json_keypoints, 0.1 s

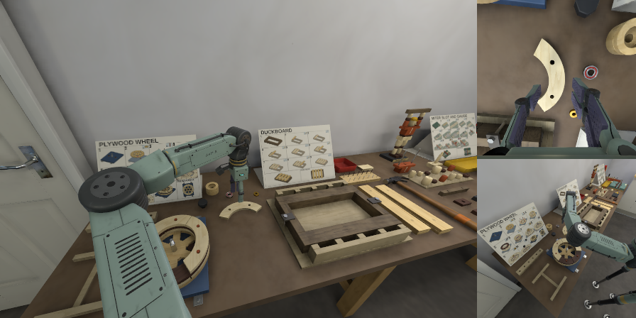R 742 -126 83, -1 0 -100, 100 9 -1, 55. Base. Camera 245 -20 534, 85 -19 -49, -21 -98 0
{"arm": {"points": [742.9, -126.8, 203.4, 704.9, -129.9, 83.6, 779.7, -122.9, 83.2]}, "base": [0.0, 0.0, 0.000]}

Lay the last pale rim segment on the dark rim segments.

{"arm": {"points": [743.9, -131.5, 181.4, 706.7, -134.9, 61.3, 781.6, -128.9, 61.4]}, "base": [0.0, 0.1, 0.000]}
